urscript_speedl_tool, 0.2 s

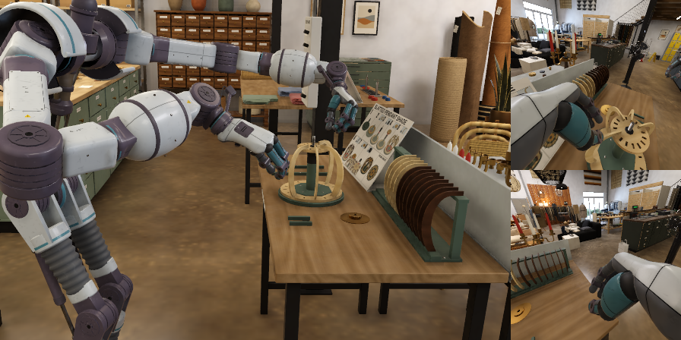R 58 374 1262, 44 82 36, 70 -6 -71, 14, tips 21 41 153, 34 75 155, 9 75 155. L 291 376 1828, -43 80 -43, -71 0 71, 14, tips 21 -40 154, 34 -75 155, 9 -75 155. Base. Camera 1437, 1 29 96, 100 -2 0

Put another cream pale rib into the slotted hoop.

speedl(in_tool([0.000, 0.000, 0.000, 0.00, 0.00, 0.00]), a=5) # right
rq_move(227) # right
set_thumb([0.000, 0.000, 0.000]) # right
set_index([0.000, 0.000, 0.000]) # right
set_middle([0.000, 0.000, 0.000]) # right
speedl(in_tool([0.000, 0.000, 0.000, 0.00, 0.00, 0.00]), a=5) # left
rq_move(225) # left
set_thumb([0.000, 0.000, 0.000]) # left
set_index([0.000, 0.000, 0.000]) # left
set_middle([0.000, 0.000, 0.000]) # left
set_base([0.009, -0.044, -0.05])
